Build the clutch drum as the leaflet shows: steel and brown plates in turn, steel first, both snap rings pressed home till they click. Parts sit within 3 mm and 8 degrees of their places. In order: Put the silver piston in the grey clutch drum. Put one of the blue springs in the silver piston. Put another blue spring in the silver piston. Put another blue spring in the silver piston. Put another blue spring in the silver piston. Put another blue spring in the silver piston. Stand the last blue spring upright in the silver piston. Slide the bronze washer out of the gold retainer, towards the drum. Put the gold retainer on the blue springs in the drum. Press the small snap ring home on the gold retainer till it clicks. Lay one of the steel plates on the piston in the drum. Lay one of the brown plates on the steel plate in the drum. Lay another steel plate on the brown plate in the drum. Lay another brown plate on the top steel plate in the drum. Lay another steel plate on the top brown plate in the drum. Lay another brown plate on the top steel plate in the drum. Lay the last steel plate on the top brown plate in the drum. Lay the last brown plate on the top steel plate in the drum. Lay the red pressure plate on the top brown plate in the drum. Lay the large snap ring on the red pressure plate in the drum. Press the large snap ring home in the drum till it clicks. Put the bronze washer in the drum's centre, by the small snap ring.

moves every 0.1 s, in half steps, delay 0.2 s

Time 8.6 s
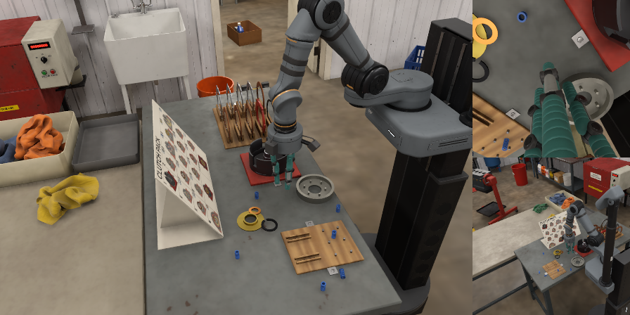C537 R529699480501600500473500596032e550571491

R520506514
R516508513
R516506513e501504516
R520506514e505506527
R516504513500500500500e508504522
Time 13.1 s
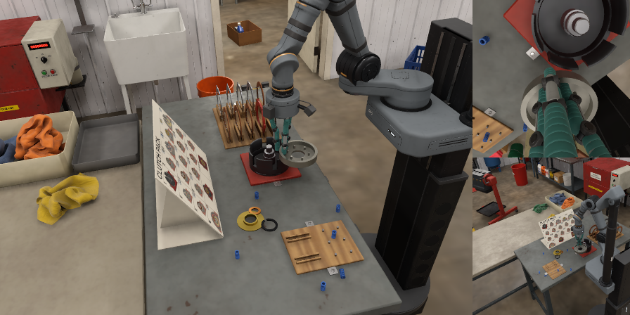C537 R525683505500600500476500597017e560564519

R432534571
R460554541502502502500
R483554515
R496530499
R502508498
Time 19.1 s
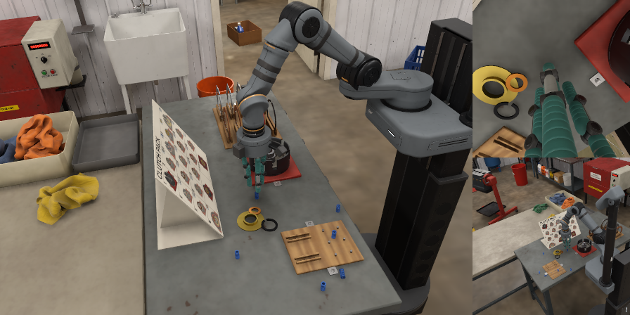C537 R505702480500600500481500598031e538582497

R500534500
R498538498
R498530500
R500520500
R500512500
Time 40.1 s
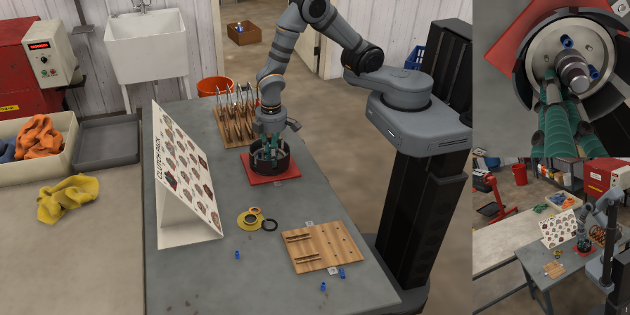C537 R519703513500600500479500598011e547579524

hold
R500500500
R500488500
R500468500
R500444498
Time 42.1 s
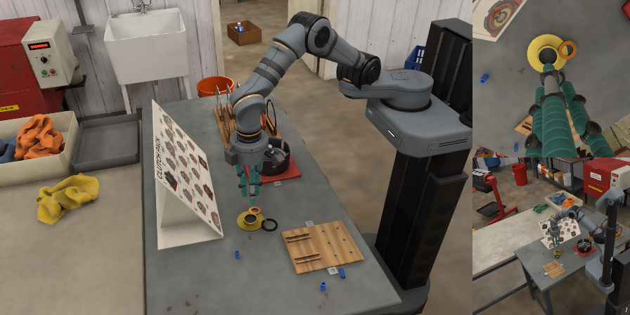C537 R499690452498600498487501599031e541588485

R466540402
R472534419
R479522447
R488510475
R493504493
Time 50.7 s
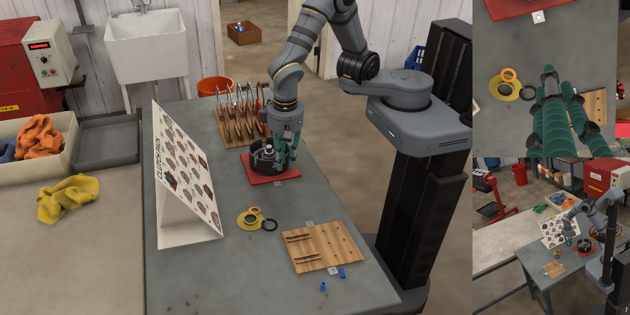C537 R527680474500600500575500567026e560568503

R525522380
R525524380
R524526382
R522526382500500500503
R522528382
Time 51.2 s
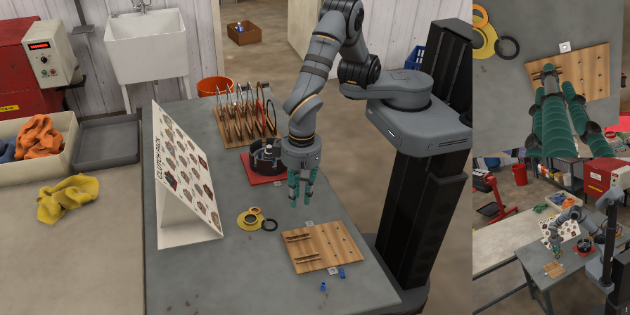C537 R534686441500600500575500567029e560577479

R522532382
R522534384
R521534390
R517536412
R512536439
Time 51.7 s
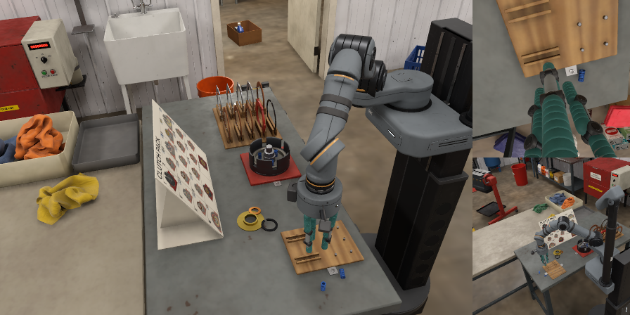C537 R541695408501600501575498566032e562591453

R504522468
R498508489
hold
hold
R500500500
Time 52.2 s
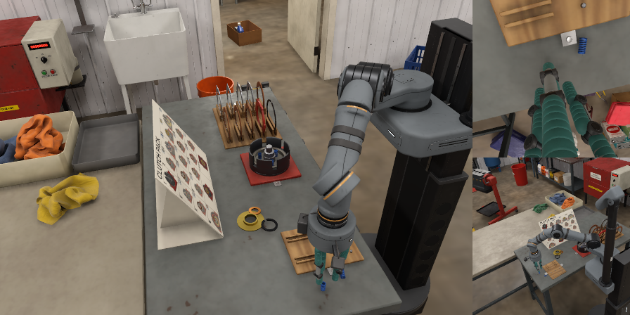C537 R544702394500600501575499566032e564601441

hold
R500502500500498500494
R498518500
R496534497
R497538495
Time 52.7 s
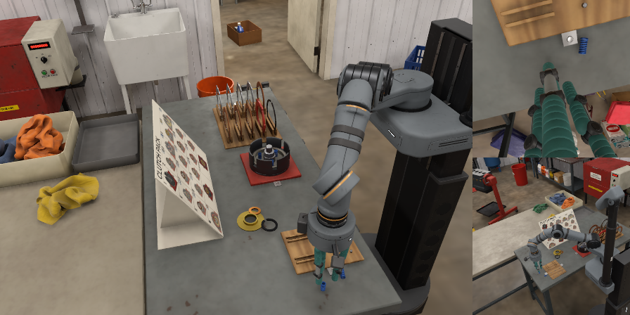C537 R544702394500600500574500567031e564601442

R498532498
R500520500
R502512500
hold
hold
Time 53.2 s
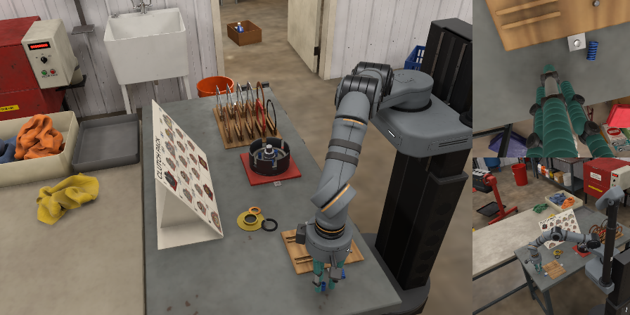C537 R543710393500600501574499567026e563606439

hold
R500500500500502502482
hold
R500500500500500500500
hold
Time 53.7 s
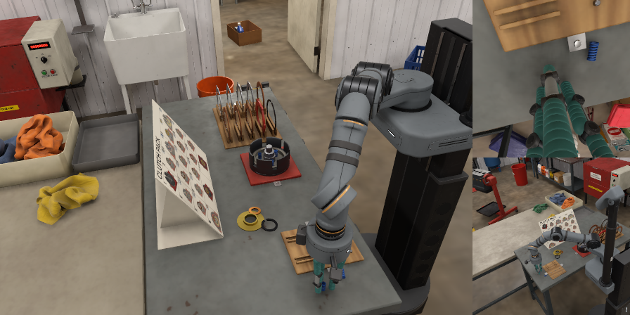C537 R543711393500600500574500567025e564607439

hold
hold
hold
hold
R493472525
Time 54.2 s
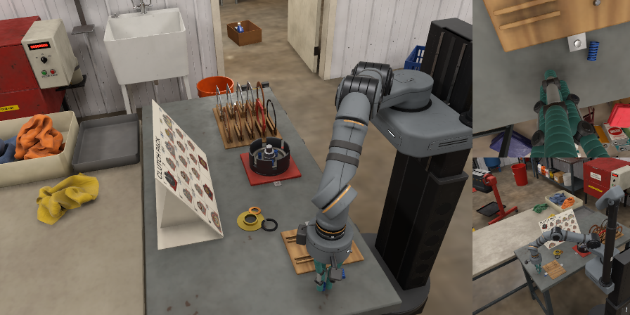C537 R543711393500600500575500567011e564607439

R486446554
R478440585
R472448605
R468458614
R470464616
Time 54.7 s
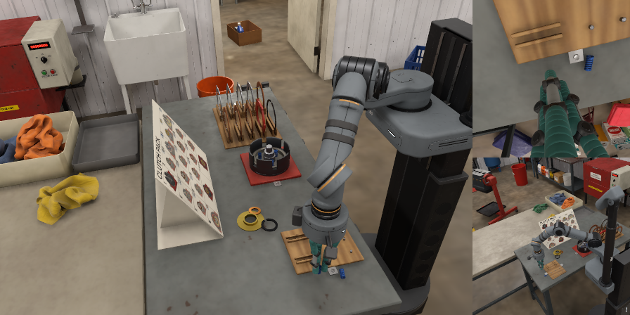C537 R541702404499600499574501567011e562596449

R471466619
R469468618e486460593
R469470620
R469472620500500498500
R469474618
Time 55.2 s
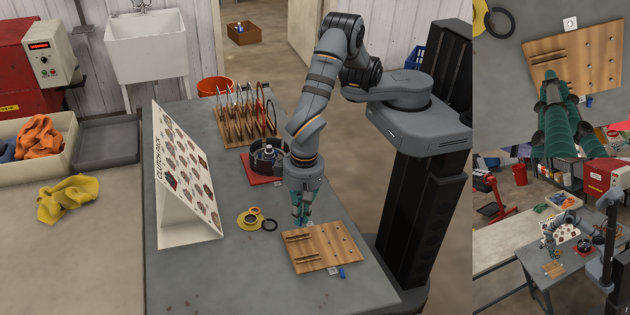C537 R532692435499600499574501567011e558581474

R469476618
R469478618
R467482618
R467484618
R469488620
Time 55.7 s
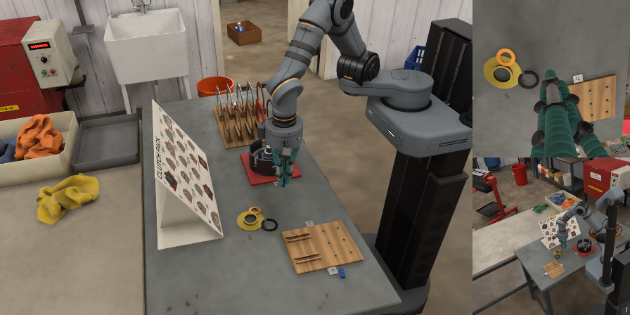C537 R524685468500600499574501567011e556572499

R469494620
R467504618
R471526612
R473546599
R482558562
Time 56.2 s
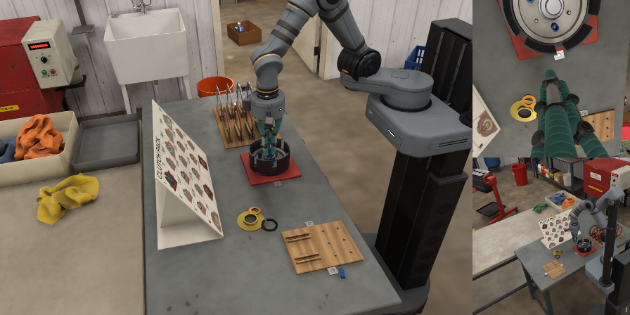C537 R515682501500600499574500567011e555569520

R493560525
R499542504
R500516498
R500502500
hold
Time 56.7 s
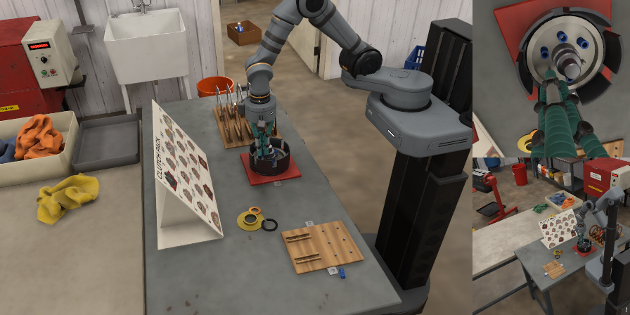C537 R511696516500600500574500567011e546576526

hold
hold
R500510498
R500520500
R500522500
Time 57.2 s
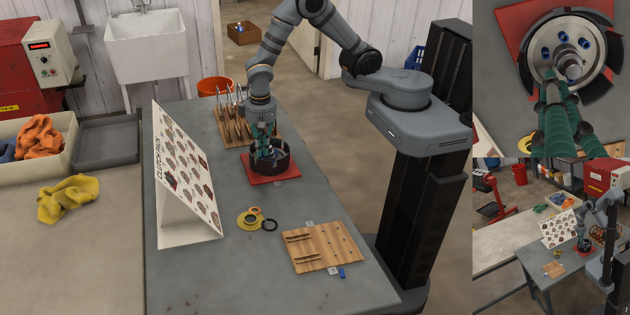C537 R511696516500600500574500567011e546576526

R500518500
R502514500
R502514500
R500514500
R498512500e499512504
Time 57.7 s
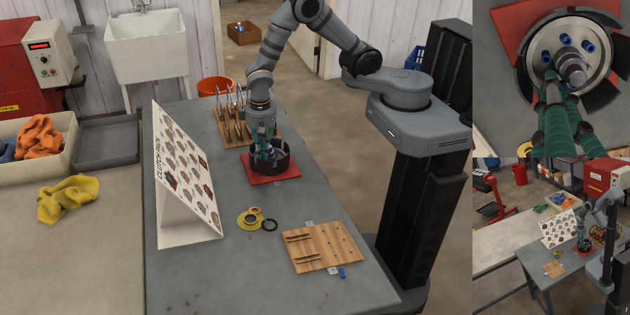C537 R511701516500600500574500567011e543579525

R498508500
hold
hold
hold
R500500500500500500510
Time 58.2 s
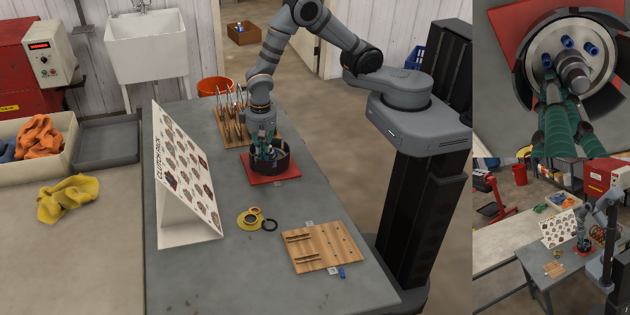C537 R511704516500600500574500567011e542581525

R500500500500500500508
hold
hold
R500490500
R500470500
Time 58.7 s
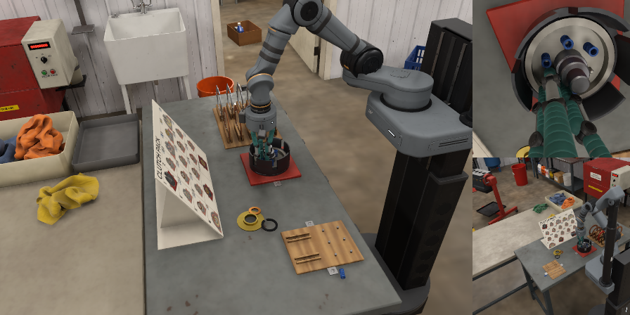C537 R511704516500600500574500567019e543581525

R502444498500498500500
R503422494500494500500
R511416474500488500503
R524422439500482498500
R535442411500478498504
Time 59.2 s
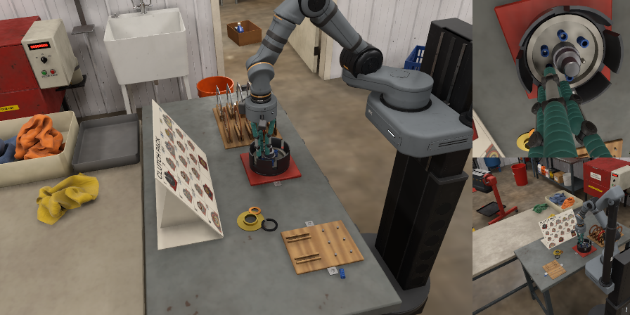C537 R511692515499600500573501568019e549574527

R542470394500474498500
R548492387500472498500
R546506385500470500500
R546514387500468500503
R547518389500466498500
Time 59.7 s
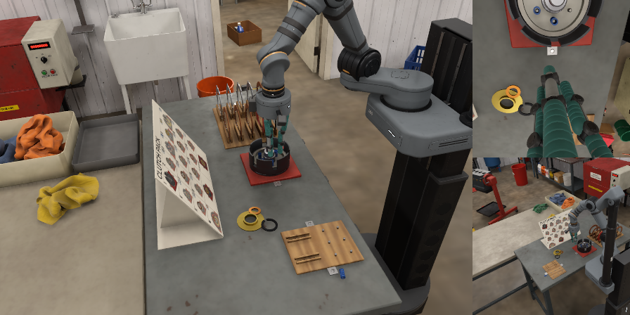C537 R521679492500600500557500582023e559567516

R547522389498466498500
R546524389498466500500
R546526389498466500503
R546528389498466500500
R545530390498468500500
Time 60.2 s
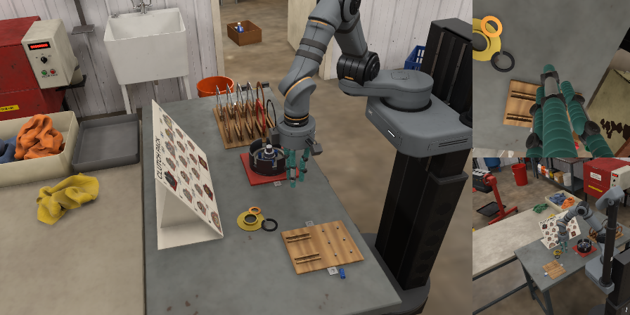C537 R534685461500600501528499596026e561571494

R543530390498470502500
R543530390498470502503e519542420
R545532392498472500500
R544534394498474500500
R543534392498478500500
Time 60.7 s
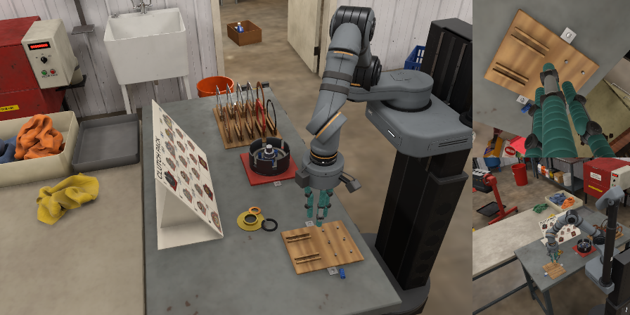C537 R546693430500600501498499600032e565580470

R539532402498484500500
R531526422498492502500
R519516451498498502500
R508506477
R499502494498500500500
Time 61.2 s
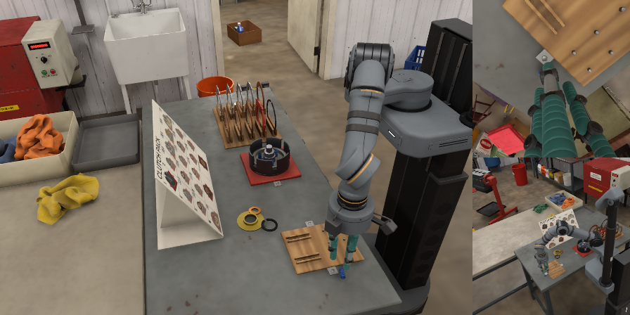C537 R558702403500600501480499598032e571593448

R498500500
hold
hold
hold
R498524498500498500494
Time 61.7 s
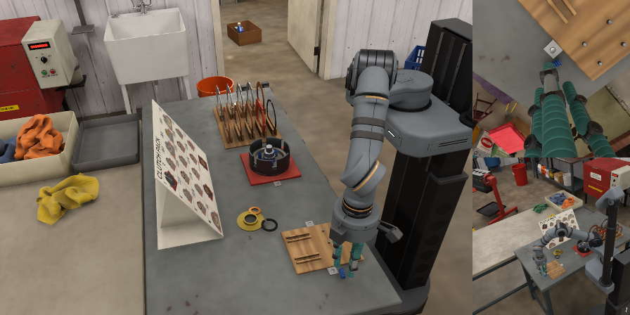C537 R559703400500600500480500598032e572594446

R499546496
R499548494500498500500
R499534496
R498522500498498500500
R500512500
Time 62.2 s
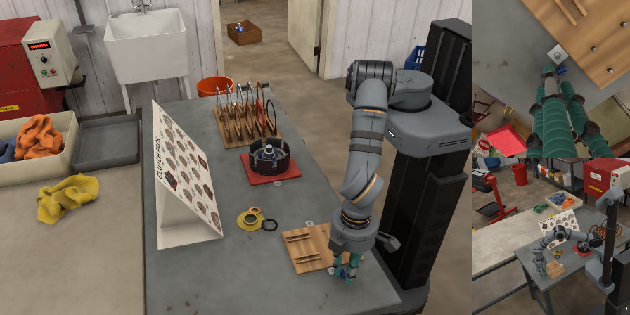C537 R559711399500600500479500598026e571599444

R500508500
R500506500
hold
hold
R500500500500500500482
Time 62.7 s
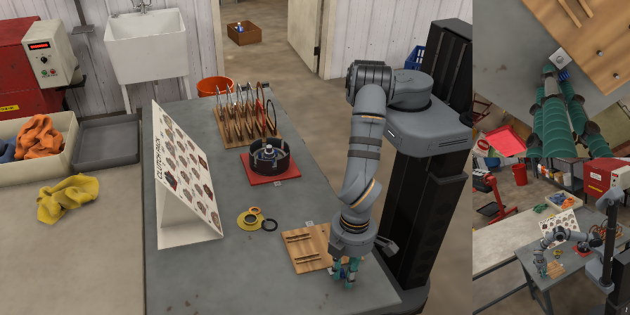C537 R558714399500600500478500598026e571602443

hold
hold
hold
hold
hold
hold
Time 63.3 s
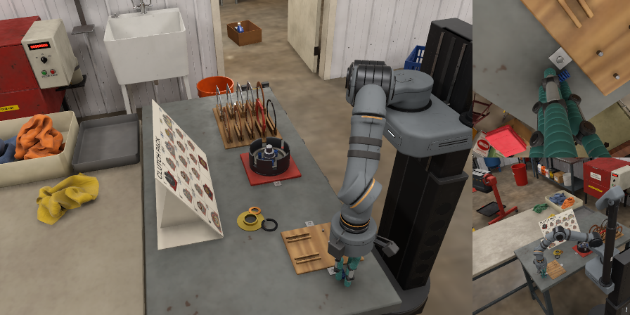C537 R558714399500600500478500598015e571602443

hold
hold
hold
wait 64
R500486500
R500472500498500500500
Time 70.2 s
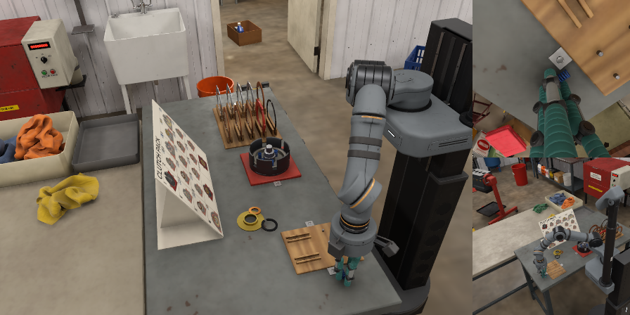C537 R558714399500600500478500598014e571602443

R500468500488498498500
R502470498475496493500
R501472494461496489500
R500474490454494487500
R498480487452494487500
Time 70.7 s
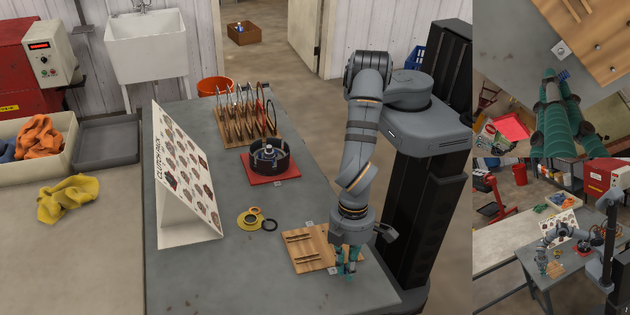C537 R559707399503599487476514596014e570596449

R498484487450494484500
R499490486446494482500
R499492484444492481500
R500496480443492481500e490610584
R500502480441492481500
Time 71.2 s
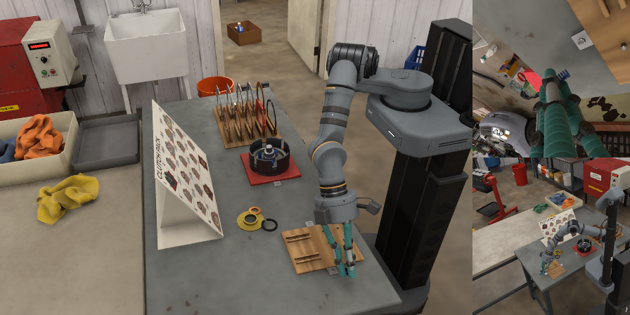C537 R559703396517582446476557579014e564601474

R497510481443494481500
R494514487446494482500
R495518493454496483500
R494522497462496487500
R498518498475498491500e485570505
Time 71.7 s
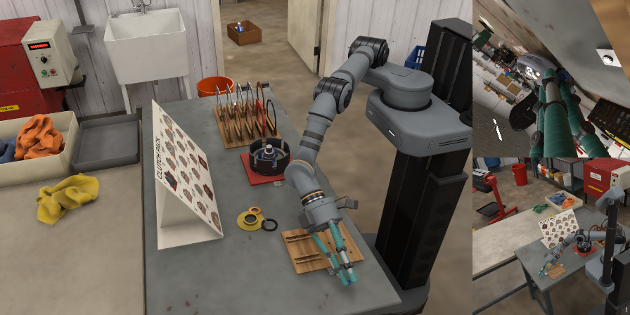C537 R558705392533544416484590541014e561632490

R498510500e495528503
Re502506502
hold
hold
hold
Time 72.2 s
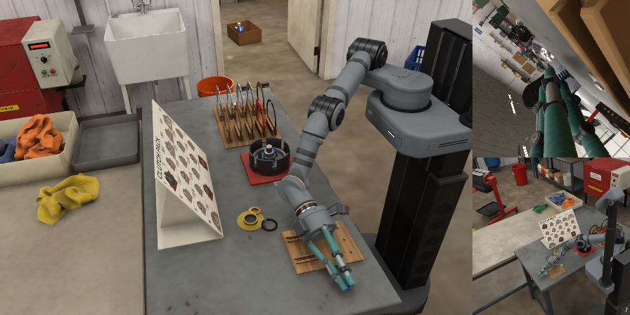C537 R558708392535529411489596527014e558648493

hold
R502504500
R500510500
R500512500
R500512500
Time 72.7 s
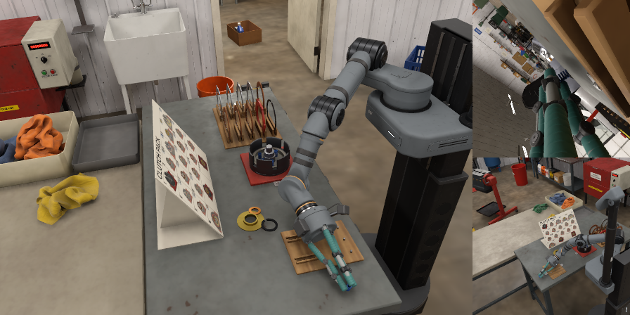C537 R558709392536530411489596527014e558648493

R500508500
R500500500500500500500
hold
hold
hold
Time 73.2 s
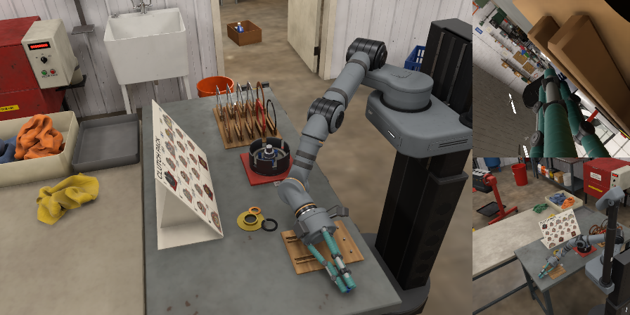C537 R558710391536529411489596527014e558650493

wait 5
R500500500500500500513
hold
hold
hold
R500500502
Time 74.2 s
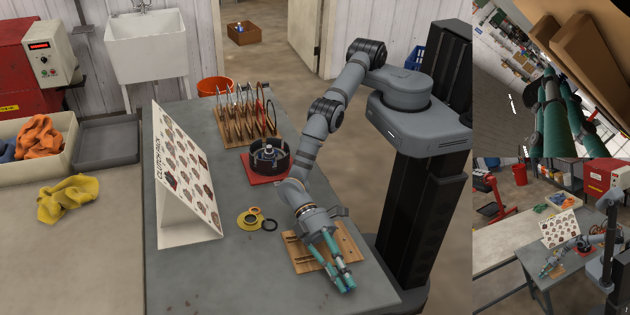C537 R558710391536529411489596527021e558650493

R499498508500500500503
R495494513500500500505
R490484522
R486472530
R492464519511500504500
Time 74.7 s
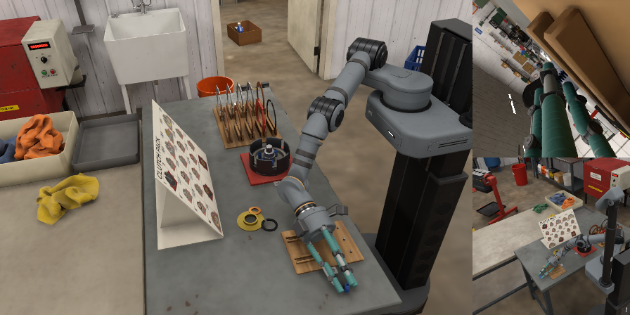C537 R558709393536529411489596527032e558649494

R500462502525502509500
R508462489536502513500
R508466487542502516500
R507470485548504517500
R505476485554504518500
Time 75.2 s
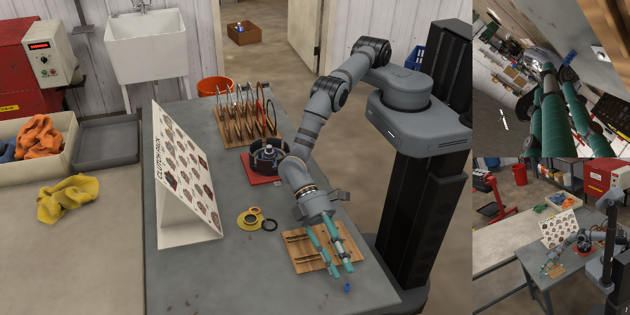C537 R556700396532545416484589542032e560630494

R505480483554504518500
R506486481550504518500
R506492481550506518500
R507496483550506518500e526460405
R507502483552504516500
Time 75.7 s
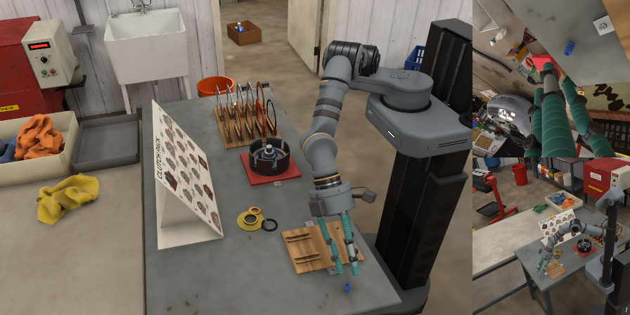C537 R558694392519581445475559577032e563599476

R502512488552506516500
R501520486548506515500
R500530490542504514500
R500530500532504512500
R499528514517502507500
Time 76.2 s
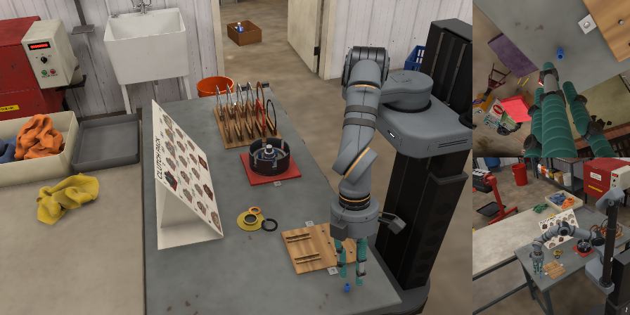C537 R559695388505599485474516595032e570596450

R496522524
R494512519
R499504508
hold
hold
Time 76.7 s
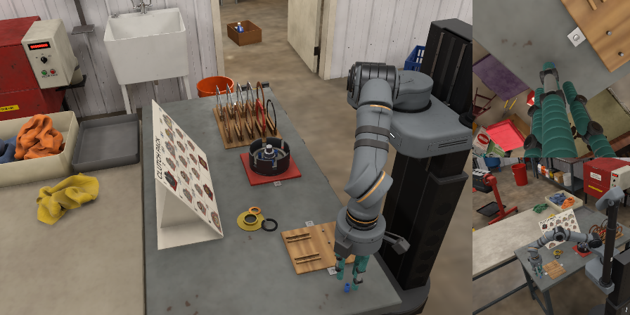C537 R558701391500600500475500597032e572601442

hold
hold
R498520502500500500494
R497538504
R497540506
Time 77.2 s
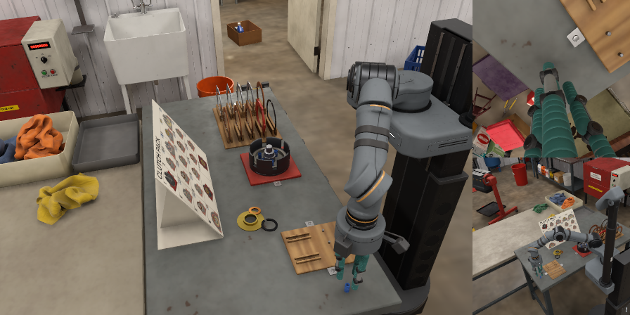C537 R558701391500600500475500597032e572601442

R499530504
R500520502
R500512500
hold
hold
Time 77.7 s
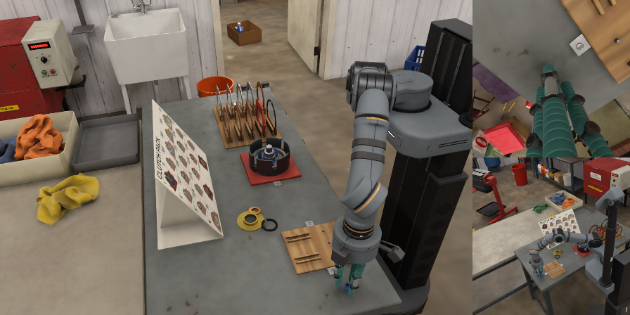C537 R558710392500600500475500597026e571606440

hold
R500500500500500500482
hold
hold
hold
hold
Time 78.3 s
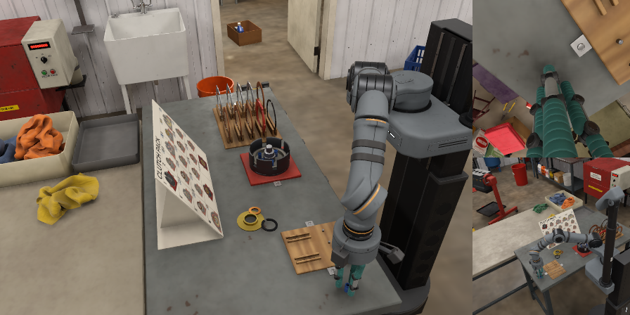C537 R558711392500600500475500597022e571606440

hold
hold
hold
hold
hold
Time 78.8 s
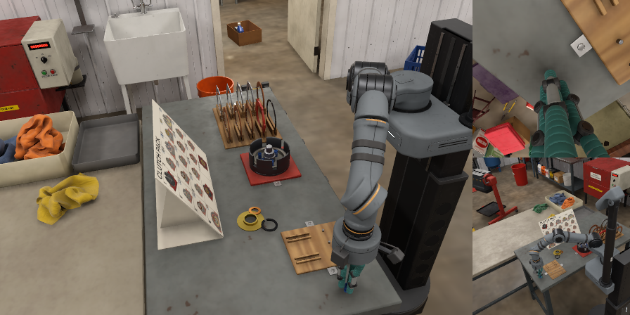C537 R558711392500600500475500597011e571606440

R493472527500498500500
R485446556500494500500
R477438587500486500500
R473448609500480498500
R469458618500476498500
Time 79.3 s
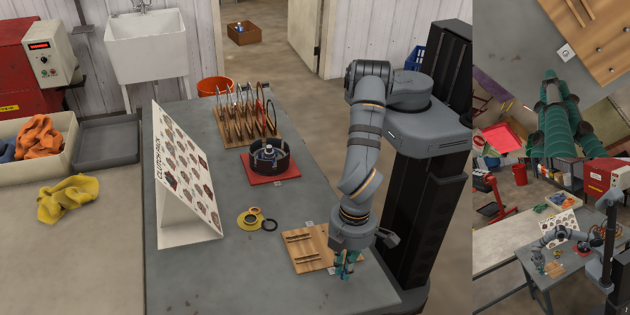C537 R556703400499600499471500596011e570600446

R469464620502474498500
R471466623502472498500
R471468623502470498500
R469470622502468498500
R468472624502466498500
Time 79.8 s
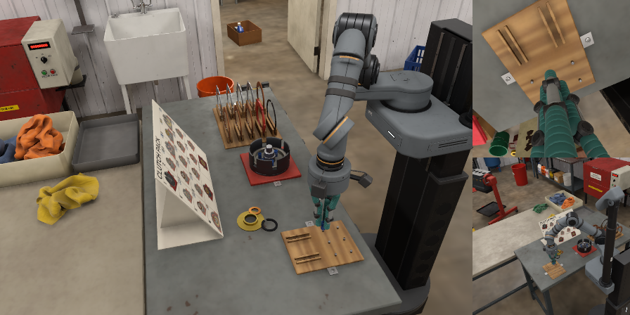C537 R548692432500600499449501586011e566582472

R468474624502466498500
R471476623502466500500
R471478623502468500500
R468480624502468498500
R468484624502468498500
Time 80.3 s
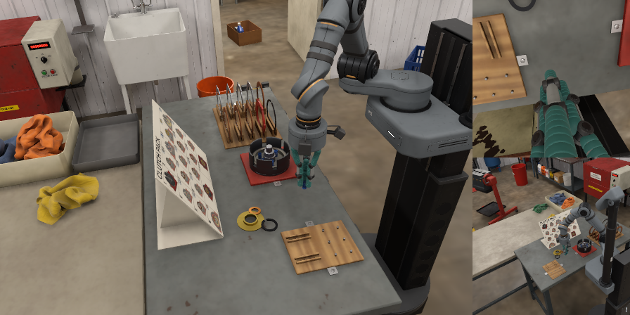C537 R539685465499600499425500566011e565571498

R468488624502470498500
R468494624502472500500
R468504624502474500500e498502575
R470524616502478500500
R474544603502480500500
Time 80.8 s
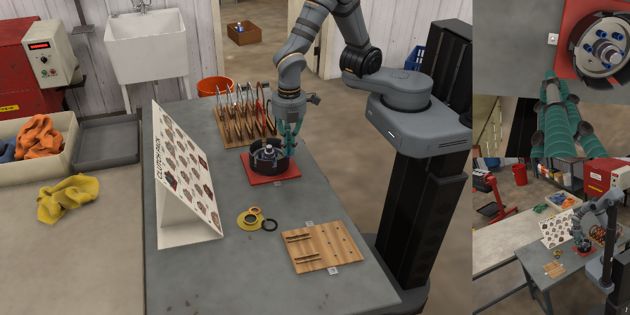C537 R530682500500600499410500543011e565567521

R483560566502486500500
R490562529
R497542507
R500516500
hold
